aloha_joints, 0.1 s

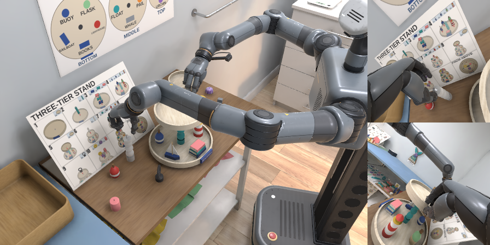R joints 71 62 -58 111 112 -33 -22, 571 31 198, 13 46 -88, 23 85 48, 0, tips 17 39 122, 24 56 124, 6 55 124, -14 42 56. L joints 94 56 -90 69 96 -49 19, 771 229 161, 0 0 -100, -97 26 0, 40, tips 17 -19 124, 26 -75 125, 6 -75 125, -13 -41 66. Torso joints 542. Base. Camera 393 1018 970, 16 -72 -68, -98 -21 0
[1.636, 0.981, -1.576, 1.202, 1.669, -0.850, 0.335, 0.42, 0.017, -0.019, 0.124, 0.026, -0.075, 0.125, 0.006, -0.075, 0.125, -0.013, -0.041, 0.066, 1.245, 1.087, -1.013, 1.934, 1.958, -0.575, -0.387, 0.00, 0.017, 0.039, 0.122, 0.024, 0.056, 0.124, 0.006, 0.055, 0.124, -0.014, 0.042, 0.056, 0.542, 0.000, 0.000, 0.000]

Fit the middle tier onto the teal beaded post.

[1.636, 0.983, -1.576, 1.203, 1.669, -0.850, 0.335, 0.42, 0.017, -0.019, 0.124, 0.026, -0.075, 0.125, 0.006, -0.075, 0.124, -0.013, -0.041, 0.067, 1.234, 1.090, -1.011, 1.941, 1.953, -0.559, -0.393, 0.00, 0.021, 0.064, 0.110, 0.023, 0.040, 0.117, 0.006, 0.043, 0.117, -0.013, 0.042, 0.056, 0.542, 0.000, 0.000, 0.000]
